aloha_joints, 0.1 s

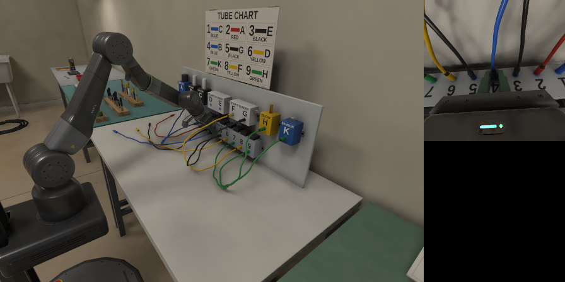R joints -11 46 77 -16 24 24, 748 51 933, 57 0 -82, -1 100 0, 17. Torso joints 428. Base. Camera 106 -821 1422, 53 72 -45, 81 -59 1
[-0.200, 0.803, 1.346, -0.275, 0.411, 0.411, 0.16, 0.428, 0.000, 0.000, 0.000]

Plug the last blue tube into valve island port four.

[-0.201, 0.800, 1.353, -0.276, 0.408, 0.413, 0.24, 0.428, 0.000, 0.000, 0.000]
